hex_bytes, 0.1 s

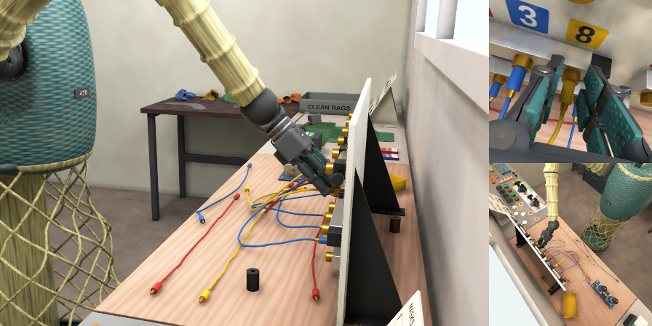R 191 342 1066, 68 71 -19, -26 0 -96, 26. Camera 527, 0 27 96, 100 0 0

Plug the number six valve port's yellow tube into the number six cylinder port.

8017FD7CF800800800C40
